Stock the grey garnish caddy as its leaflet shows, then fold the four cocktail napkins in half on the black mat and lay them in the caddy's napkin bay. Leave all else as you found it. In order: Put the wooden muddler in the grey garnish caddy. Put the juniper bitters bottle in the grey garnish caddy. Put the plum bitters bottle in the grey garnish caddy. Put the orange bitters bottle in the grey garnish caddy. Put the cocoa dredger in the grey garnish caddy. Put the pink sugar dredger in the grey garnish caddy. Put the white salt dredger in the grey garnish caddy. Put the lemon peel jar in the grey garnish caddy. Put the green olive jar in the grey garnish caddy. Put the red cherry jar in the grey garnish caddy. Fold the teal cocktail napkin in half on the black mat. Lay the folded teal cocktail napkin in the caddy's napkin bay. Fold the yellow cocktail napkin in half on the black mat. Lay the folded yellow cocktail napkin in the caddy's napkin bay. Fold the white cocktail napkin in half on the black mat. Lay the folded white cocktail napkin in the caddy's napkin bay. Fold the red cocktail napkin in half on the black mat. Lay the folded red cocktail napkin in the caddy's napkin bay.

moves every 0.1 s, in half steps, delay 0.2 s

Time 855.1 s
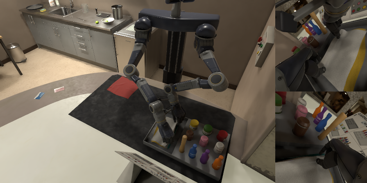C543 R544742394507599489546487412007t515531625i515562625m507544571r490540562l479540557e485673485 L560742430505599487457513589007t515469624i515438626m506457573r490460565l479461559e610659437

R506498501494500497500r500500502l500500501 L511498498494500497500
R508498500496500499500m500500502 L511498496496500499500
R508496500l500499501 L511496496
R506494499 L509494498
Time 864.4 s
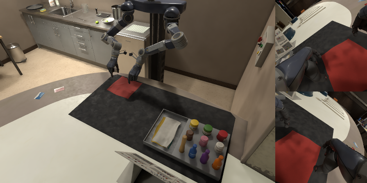C543 R443723549510599492450497414044t515506625i515587625m506544575r490540566l478539559e415686646 L482723525489599504553502585045t515494624i515413625m506456574r490460566l478461559e568636522

R500512502 L502512502
R500516500 L500514502
R500518502 L500518502
R502520502502500498500 L502520500502500500500
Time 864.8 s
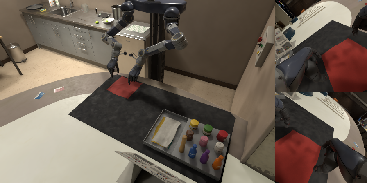C543 R443725549509599492450497414044t515506625i515587625m506544575r490540566l478539559e416687646 L482725525489599504553502585045t515494624i515413625m506456574r490460566l478461559e567639522

R502520500 L502520500
R502520500 L502520502500500498500
R500520502 L500522502e488510500
R500520502500500500500 L500522502e490510500
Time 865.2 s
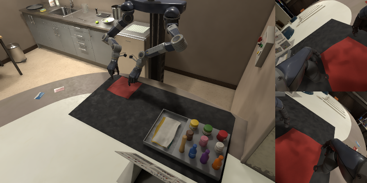C543 R443729549510599493450499414044t515506625i515587625m506544575r490540566l478539559e417688646 L482729525489599505553502585045t515494624i515413625m506456574r490460566l478461559e567641522

R500520502 L500520502
R502520500 L502520500502500500500
R502520500502500500500 L502520500
R502520502 L502520500
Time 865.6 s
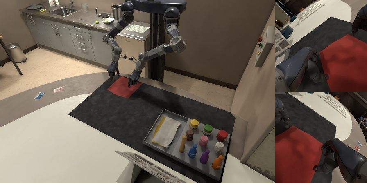C543 R443734548510599493450499414044t515506625i515587625m506544575r490540566l478539559e418689647 L481734525490599505553501585045t515494624i515413625m506456574r490460566l478461559e566644522

R502520502e500500498 L500520502
R500520502500500498500 L500520502
R500520500 L500520502500500498500
R500518500 L502518500
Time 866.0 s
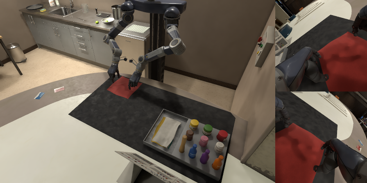C543 R443739548510599494450500414044t515506625i515587625m506544575r490540566l478539559e419690647 L481739525490599506553500585045t515494624i515413625m506456574r490460566l478461559e565649523

R502516502 L502516500
R502512502 L502512500e494506501
R502510502 L502510502e494504501
R500510502 L502510502e496506501
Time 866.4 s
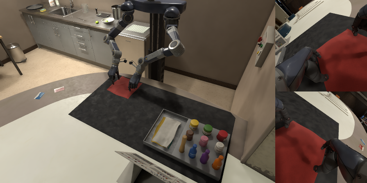C543 R443743548511599494450501413044t515506625i515587625m506544575r490540566l478539559e420691648 L481743525490599507553499585045t515494624i515413625m506456574r490460566l478461559e565651523

R500508502 L500510502
R502508502 L500506502
L502504502
R502502502
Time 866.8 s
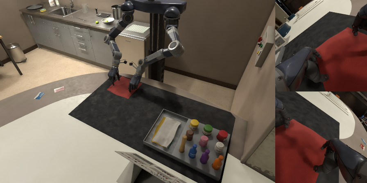C543 R442745548511599494450501414044t515506625i515587625m506544575r490540566l478539559e420691648 L481745525490599507553499585045t515494624i515413625m506456574r490460566l478461559e564652523

L502500500
hold
hold
R502500500
R502502500 L502502502
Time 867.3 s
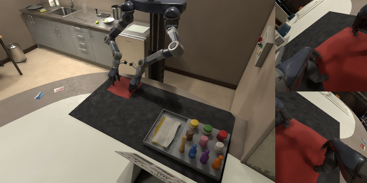C543 R443746548511599494450501414044t515506625i515587625m506544575r490540566l478539559e421692648 L481746525490599507553500585045t515494624i515413625m506456574r490460566l478461559e564653523

R502502502
R502502502 L502502502
L502502502
R500502502 L502504502
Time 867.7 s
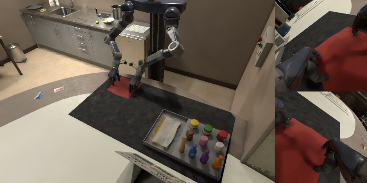C543 R443746548511599494450501414044t515506625i515587625m506544575r490540566l478539559e421692648 L481746525490599507553500585045t515494624i515413625m506456574r490460566l478461559e564653524

R500504502
hold
Rt500499500
Li499499500
Ri499500500
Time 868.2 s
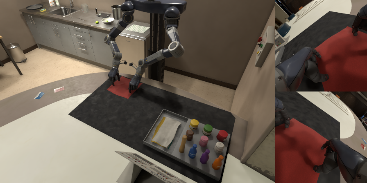C543 R443746548511599494450500413044t515506625i515587625m506544575r490540566l478539559e421692648 L481747525490599506553500585045t514494624i515413625m506456574r490460566l478461559e564654524

Lt501499500
hold
Rt500503500i500496500 Lt501496500i500504500
Lt501493500i501507500
Rt500504500 Lt501480499i501519499m500500497r500500497l501499498
Rt500506500i500493500m500500499 Lt502468496i502531496
Rt501519499i502480499m500500497r500500498l501500498 Li502527495m500500497r500500497l501499497
Rt502532495i503469495r500500497 Li501514497m500500497r500500497
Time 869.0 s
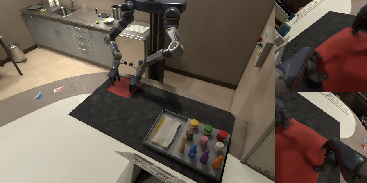C543 R443746548511599494450500413043t515507625i515586625m506544574r490540566l478539559e421692648 L481747525490599507553500585021t515480624i516430624m506456572r490460564l479460558e564654524

Rt502530494i503472494m500500497l501501497 Lt500496499i500502500m500500497l500500498
Rt501519496i501486496m500500497r500500497 Lt499522504i498478504m500500502r500500502l500500502
R502498502t499504500i499499501m500500497r500500497l501500498 Lt499527504i498473504m500500502r500499504l500500502
Ri499501502m500500497r500500497l500500498 Lt499529503i498473503m500500502
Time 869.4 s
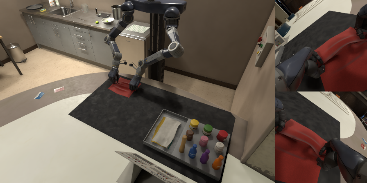C543 R442747548511599494450501414000t517537620i518555620m507544570r490540562l479540556e421692648 L481747525490599507553500585003t516466622i517440623m506457569r490460562l479460556e564654524

Rt500501501i500498501m500500497r500500497l500500498 Lt499522500i499480500m500500503r500500502l500500502
Rt500504500i500496500m500500497l500500498 Lt499515499i499483499
Rt500505499i500495499m500500497r500501497l500501498 Lt500503500i500486499
Rm500500497l500501498 Lt499500500l500501501
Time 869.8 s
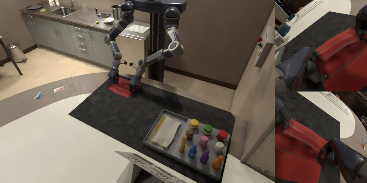C543 R443747549511599494450501414000t516538621i517555622m507544567r491540559l479540554e421692648 L481746525490599506553500585042t515494624i515417625m506457573r490459566l479460559e564654524

Rt500500501i500500501 Lt499498500i500497500
Rt500493502i499509502m500500502r500499502l501500501 Lt499497500i500498500
Rt499482503i498520503m500500504r500499506l500499504 L502504500t499496500i500500501
Rt499477502i498524502m500500509l500498507 Li500502500
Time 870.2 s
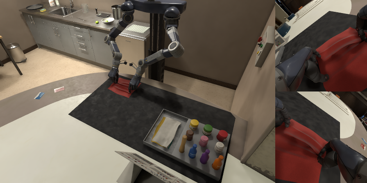C543 R443747548511599494450501414000t516539622i517553623m507544564r491541557l479541552e421692648 L481747525490599507553499585047t516495624i515410625m506457574r490460566l478461560e564654524

Rt500480501i499522501 Lt498495500i500503500
Rt500485500i499518501r500500502l500500504 Lt498495500i500504500
Rt500493500i500512500m499500502r500500502 Lt498494500i500505500
Lt499493500i501506500
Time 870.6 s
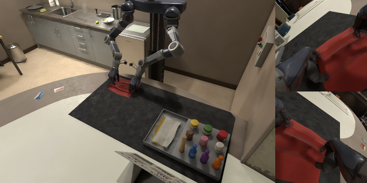C543 R443747548511599494450500414029t515516624i515577625m507544573r491540563l479539559e421692648 L481747525490599507553500585045t515494624i515410625m506457574r490460566l478461560e564654524

R500504500t500501500m500500501r499500502 Li501507500
Rt500502500i500504500 Lt499492500
R500506502t500508500i500494501l500500499 Li500506501
Rt501516499i501485500m500500497r500501498l500500497 Lt499492500i500506501
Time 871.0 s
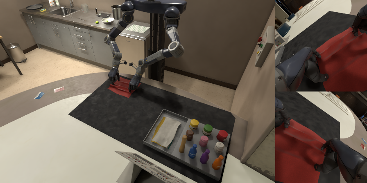C543 R443747548511599494450500414037t515512624i515585625m506543574r490540566l478539560e421692648 L481747525490599507553499585042t515492624i515414625m506457574r490460566l478461560e564654524

Rt501525496i501476497r500500497l501500497
R502508502t501523495i502474495m500500497r500500497 L502506500
Rt499491501i499500500m500500499r500500499l501500500 Li500505500
Rt499480503i499514502m500500502r500500502l500500502
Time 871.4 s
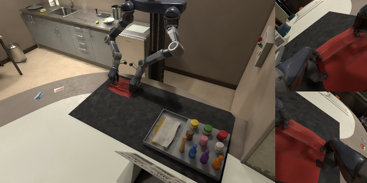C543 R442747548511599493450500414011t516531622i516571624m506544571r490540563l479539557e421692648 L481746525490599506553500585037t514489624i515416626m506457574r490460566l478461560e564654524

R502498502500500500500t499480503i498518502 L502498502500500500500t500496500
Rt499484502i499518502m500500502r500500502
Rt499489501i499513501m500500502l500500501 Lt501500501i500501500
Ri500507500 L500500500t501504500i500497499
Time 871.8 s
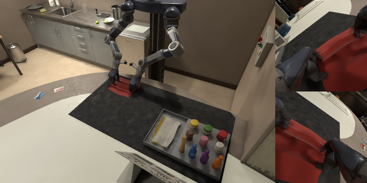C543 R442746548511599493450500414029t515517624i515578625m506543573r490540565l479539559e421692649 L481746525490599506553500585032t514486624i515420626m506457574r490460566l478461560e564654524

Rt500494500 Lt501504500i500496500
Ri500503500 Lt501504500
Ri501495500
R502504502t499496500i500493500 Lt500502500
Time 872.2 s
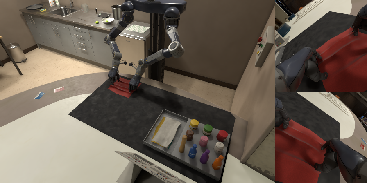C543 R442746548511599493450500414038t515513625i515587626m506543574r490540566l478539559e421692648 L481746525490599506553500585037t515488624i515417625m506457574r490460566l478461560e564654524

Ri500493500 L502502502
R503506505t499497500i500494500 L502504502
R503506505t499498500 L502506502
Rt499499500i500495500
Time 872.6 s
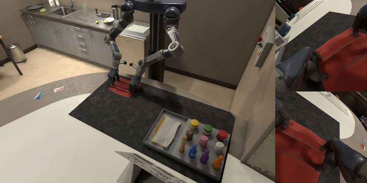C543 R442746548511599493450500414036t515512625i515581626m506543574r490540566l478539559e421692648 L481746525490599506553500585038t515490624i515417626m506457574r490460566l478461560e564654524

Ri500495499 L502504502
R502508502t499499500
Lt499500500
Rt499500500i500501500
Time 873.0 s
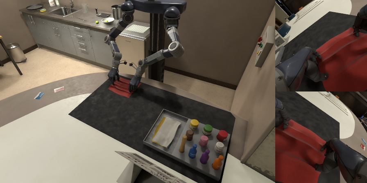C543 R442746548511599493450500414033t515513624i515578625m506543574r490540566l478539559e421692648 L481746525490599506553500585039t515490624i515417626m506457574r490460566l478461560e564654524

Ri500502501
Ri500503501 Li500500499
Rt499501500 Lt501493500i505507500
Ri500504500 Lt501491500i505508500
Lt502491500i505506500
Rt499501500
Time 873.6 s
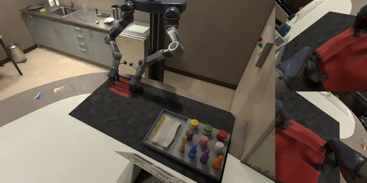C543 R442746548511599493450500414032t515513624i515577625m506543574r490540566l478539559e421692648 L481746525490599507553500585035t515489624i518420625m506457574r490460566l478461560e564654524

Ri500504500 Li501501500
hold
Ri501504500
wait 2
Rt499501500i500502501
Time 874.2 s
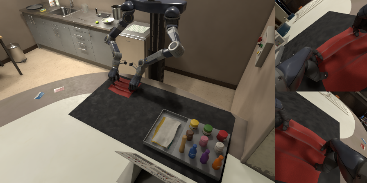C543 R442747548511599494450500414033t515514624i516581625m506543574r490540566l478539559e421692648 L481746525490599507553499585032t516487625i521424625m506457574r490460566l478461560e564654524

Ri500501501
hold
Rt500502500
hold
R500504502i499501500 L498500498
R500502502 L498498498
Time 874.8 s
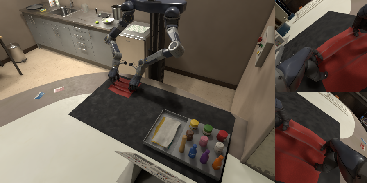C543 R442746548511599493450500414033t515513624i515580626m506543574r490540566l478539559e421692648 L481746525490599507553499585031t516487625i521424625m506457574r490460566l478461560e564654524

R500498500 L498496498
R498496500t500502500 L498492500
R498496498t500501500 L498492498
R500496500t500499500i500499500
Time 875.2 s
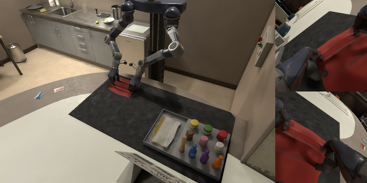C543 R442746548511599494450500414032t515515624i515579626m506543574r490540566l478539559e421692648 L481746524490599507553500585025t517481624i521425625m506457574r490460566l478461560e564654524

hold
Lt498505500i498499500
R502500500 Li495496500
R500500498
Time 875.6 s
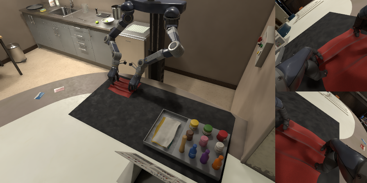C543 R442746547511599494450500414032t515515624i515580626m506543574r490540566l478539559e421692648 L481745524490599506553500585025t517481624i521424625m506457574r490460566l478461560e564653523

R501500496 L502502500i496498500
R501500496
R500500498 L502502500
R500498500
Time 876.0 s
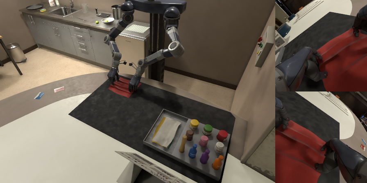C543 R442746547511599494450500414032t515514624i515580626m506543574r490540566l478539559e421692647 L481746524490599506553500585031t515485624i516421625m506457574r490460566l478461560e564653523

R500498500
hold
hold
hold
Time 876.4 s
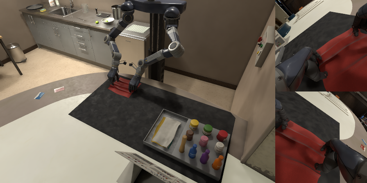C543 R441746546511599494450500414032t515514624i515580626m506543574r490540566l478539559e421692647 L481746524490599506553500585032t515485624i515421625m506457574r490460566l478461560e564653524

R502502502 L502500502
R502506502 L502504502
R502508502
R502510502 L502504502
L500506502
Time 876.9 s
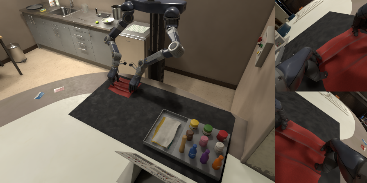C543 R441746546511599493450500414032t515514624i515579626m506543574r490540566l478539559e421692647 L481746524490599506553500585032t515485624i515421625m506457574r490460566l478461560e564654524

Lt500501500
R502508502i501499499
hold
hold
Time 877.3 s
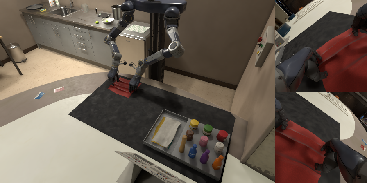C543 R441746546511599493450500414032t515514624i515580626m506543574r490540566l478539559e421692646 L481746524490599506553500585032t515485624i515421625m506457574r490460566l478461560e564654524

Rt500501500i500499500 Lt500499500i500502500
R502506502t500510500i499491500 Lt500490500i500510500
R502504502500500500500t500512500i500489500 L502504502t500488500i500512500
Rt500508500i500488500 Lt501494500i501507500
R498506500t500498500i500489500 L502504500t501485497i502516497m500500499r500500498l501500498
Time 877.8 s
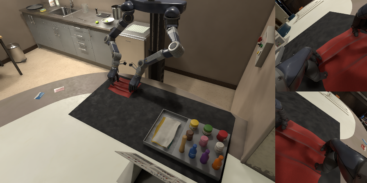C543 R441746546511599494450500414030t515515624i515578625m506543574r490540566l478539559e421692646 L481746524490599506553500585031t515485624i514422626m506457574r490460566l478461560e564654524

Rt500504499i500499500 Lt503472492i504527491m500500497r500500497
Rt501519496i502488496m500500498r500501499l501500499 Lt504466488i505531487r500500497l501500497
R502504502t503533492i504477491m500500497r500500497l501500497 Lt503475491i504521491m500500497r500500497l501500497
Rt504538488i505473488m500500497 L500500502i503516493m500500497r500500497
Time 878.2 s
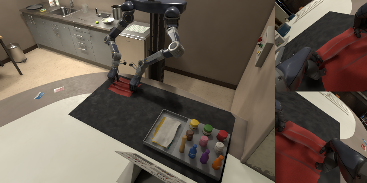C543 R441746546512599494450501414024t515516625i515566625m506543574r490540566l478539559e421692646 L481747524490599506553500585003t516467622i517442622m507457572r490460564l479461558e564654524

Rt503525491i503482492m500500497r500500497l501500497 L502502502t502480492i503517493m500500497r500500497l501500498
R502500502i503485493m500500497r500500497 Lt503479491i504519491m500500497r500500497l500500498
R502500502t502520492i503484493m500500497l500500498 L504502501t502479491i503519491m500500497l500500498
R502502502t502521491i503482492m500500497r500500497l500500498 L504504501t502482493i503517493m500500497r500499497l500499498
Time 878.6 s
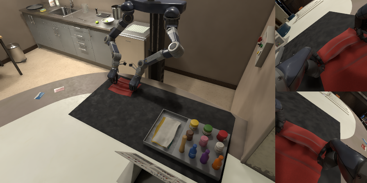C543 R441747546511599494450501414000t516538621i517551620m507544570r490540562l479540556e421692646 L480747524490599506553500585000t516460621i518447622m507456568r490460560l480461555e564655524

R502504500m500500497l500500498 Lt501486495i502513495m500500497l500499498
Rt502519492i503484493m500500497r500501497l500501498 Lt501489497i502510497
Rt501515495i501488496m500500497l500501498 Lt500493498i501506498m500499498r499499499l500499499
R500506502t501511497i501492498m500500497 Lt500496500i500503500
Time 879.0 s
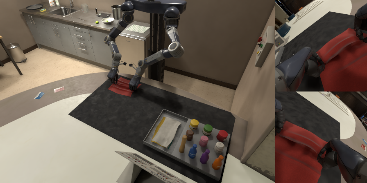C543 R441747546511599494450500414000t516538622i518551622m507544566r490540559l479540553e421692646 L480747524490599506553500585000t516461622i517447623m507456564r490459557l479460552e564655524

Rt501508498i501495499m500501498r500501499l500501499 Lt500499500i500501500r500499499l500499499
Rt500505499i500498500l500501499 Lt500501501i500500501m500500501r500499500l500499500
R502506502t500503500i500500501r499501499 L502504498i500500501m500500502r500499501l500500501
Rt500501500i500502501m500500501r499501500 Lt499502501i500499501m500501504r500500503l501501503
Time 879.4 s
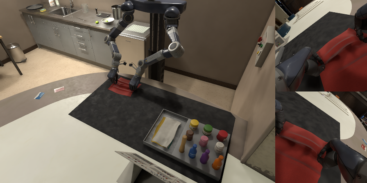C543 R441747546511599493450500414000t516537623i517551623m507545563r490541557l478541551e421692646 L481747524490599506553500585000t516461623i517446624m507455563r490458556l478459551e564654524

Rm500500502r500501502l501499502 Lm500501504r500501504l501501503
Rt500499500i499502501m500499504r500500503l501499503 Lm500501504r500501504l501501503
R500506502i499502501m500499504r500499504l501499503 Lm499500503r500501503l500501503
Rm500499504r500499503l500499503 Lt499502501i499498501m499500503
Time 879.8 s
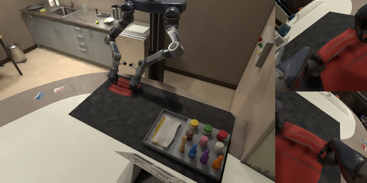C543 R442747546511599494450500414000t516538623i517553624m507544565r490542558l479541552e421692646 L480747524490599506553500585000t516461623i517446625m507456567r490459560l479460554e564654524

Rt500498501m500500503r500499503l500499503 Lm500500503r500500502l500500502
Ri500503501m500500503 Lr500500502
Rt500497501r500500502l500500502 L504506501t499501500i500499500
Ri499503501m500500502 L504504501t500496499i501504499
Rr500500502 Lt500490496i502510496m500500498r500500498l500500499
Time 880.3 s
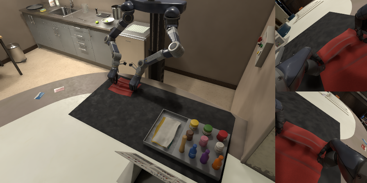C543 R442747546511599493450500414000t516538623i517553624m507543570r490540562l478539557e421692646 L480747524490599506553500585000t516461624i516446625m506457572r490459564l478460558e564654524

Rm500500502l501500501 Lt501484494i503516493m500500497r500500497l501500498
L504502501m500500497
Lm500500497r500500497l501499498
Lm500500497l500500498
Lm500500497r500500497l500500498
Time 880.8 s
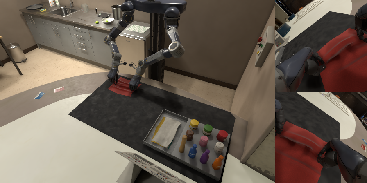C543 R442747546511599494450500414000t515537623i517553624m507543573r490541565l479539558e421692646 L481747524490599506553500585000t518460623i520447625m507457569r490459561l479460556e564654524

Lm500500497l500500498
Lr500499498l500499498
Lm500499498r500499498l500499498
hold
R500502502 L500500502m500499499r499499499l500499499
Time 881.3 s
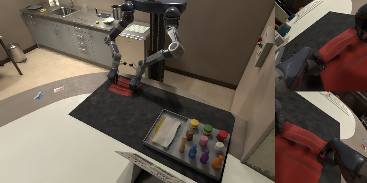C543 R442747546511599494450500414000t515537623i517553624m507543573r490541565l479539558e421692646 L481747524490599506553500585000t518460623i520447625m507456564r490459558l479459552e564654524

R500496502 L500498502m500499499
R500488502 L500496500r500499499
R500480502 L500492500r500499499
R500478500t500498500i500505500m499500501r500500501l500500501 L500488500
R500480498 L502488500
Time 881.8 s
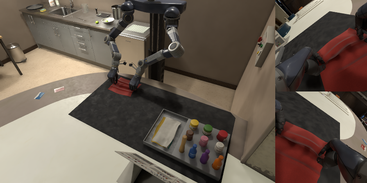C543 R441745546511599494450500414000t515535624i516555625m507543573r490541565l479539558e421692646 L481746523490599506553500585000t518460623i520447625m507455563r490458556l478458551e564654524

R502486498m500500501
Ri499502501
hold
Rt500495501i499505500
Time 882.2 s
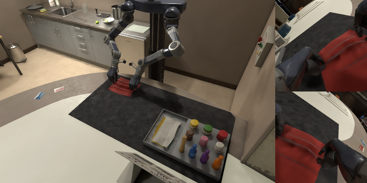C543 R441742545511599494450500414003t515533624i516559625m506543574r490541566l479539559e420691646 L481744523490599506553500585000t518460623i520447625m507455563r490457556l478458551e565653523

R502496502t500490501i500509500 L502496502
R504494503 L502492502
R504492501498500500500t500495500 L502488502
R504490501496500497500 L502488500
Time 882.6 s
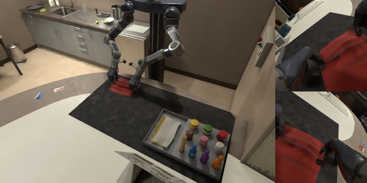C543 R441741545511599494450500414015t515525625i516568626m506543574r490541566l479539559e420691646 L481744523490599506553500585000t518460623i520447625m507455563r490457556l478458551e565652523

R506488501496502497500 L502486500
R508490501496504497500 L502484502
R510494502496504497500 L502486502
R508496501497504495500 L502488500
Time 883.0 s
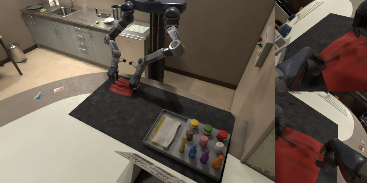C543 R442739545513599492449499414018t515524625i516570626m506543574r490541566l479539559e420691646 L481741523490599506553500585000t518460623i520447625m507455563r490457556l478458551e565651523

R508498501 L502492502
R506498501498502498500 L502494502
R504498501498502498500
hold
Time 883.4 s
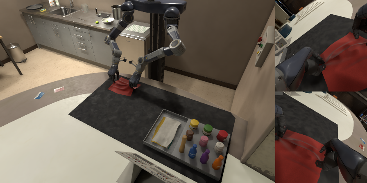C543 R444739545515598489447499415018t515524625i516570626m506543574r490541566l479539559e422693647 L481739523490599506553500585000t518460623i520447625m507455563r490457556l478458551e566649523

hold
R502502500
R504506501
R504512501
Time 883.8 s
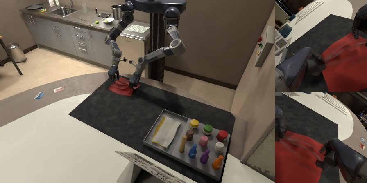C543 R444739544516598489446499416018t515524625i516570626m506543574r490541566l479539559e422693647 L481739523490599506553500585000t518460623i520447625m507455563r490457556l478458551e566649523

R504516499
R506516499498500498500
R506516501
R502514502
